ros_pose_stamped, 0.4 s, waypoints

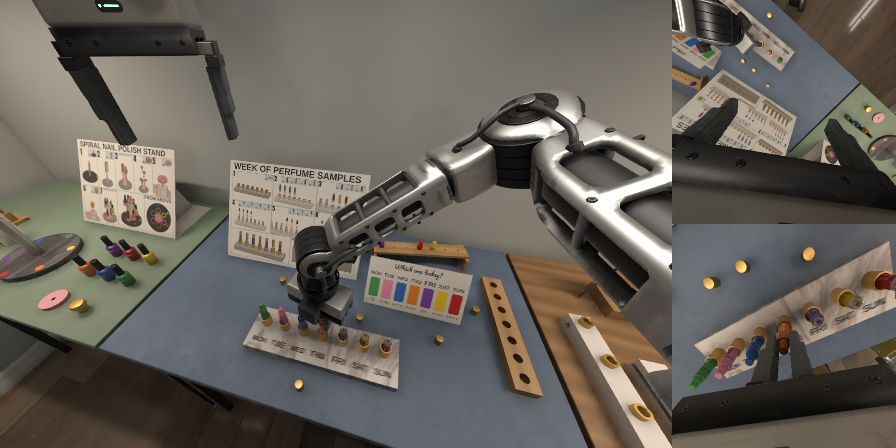R 351 -20 98, 0 0 -100, -61 -79 0, 15. L 431 130 462, 0 0 -100, 0 100 0, 110. Base. Camera 124 -13 550, 76 -12 -64, -16 -99 0
right_pose: {position: {x: 0.3513, y: -0.0203, z: 0.0983}, orientation: {x: -0.947, y: 0.321, z: -0.001, w: 0.001}}
right_gripper: {position: 0.0148}
left_pose: {position: {x: 0.4309, y: 0.1303, z: 0.4622}, orientation: {x: 0.000, y: 1.000, z: 0.000, w: 0.000}}
left_gripper: {position: 0.1100}
base: {forward: 0.0000, left: 0.0000, turn_left: 0.000}

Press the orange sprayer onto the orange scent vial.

right_pose: {position: {x: 0.3513, y: -0.0203, z: 0.0883}, orientation: {x: -0.947, y: 0.320, z: -0.001, w: -0.003}}
right_gripper: {position: 0.0000}
left_pose: {position: {x: 0.4308, y: 0.1307, z: 0.4619}, orientation: {x: 0.000, y: 1.000, z: 0.000, w: 0.000}}
base: {forward: -0.0001, left: 0.0000, turn_left: 0.000}
